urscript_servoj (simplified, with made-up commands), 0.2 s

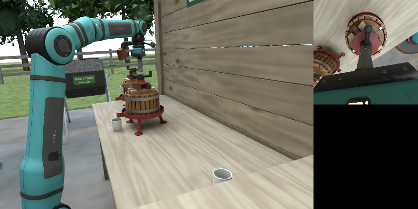R joints -23 9 76 0 94 -109, 695 268 339, 1 0 -100, -74 -67 0, 0. Camera 2 -716 457, 61 75 -26, 77 -64 -5
servoj([-0.4015, 0.1618, 1.3341, -0.0042, 1.6365, -1.9062])
rq_move(255)

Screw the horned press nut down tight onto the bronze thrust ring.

servoj([-0.4037, 0.1592, 1.3388, -0.0018, 1.6358, -1.9036])
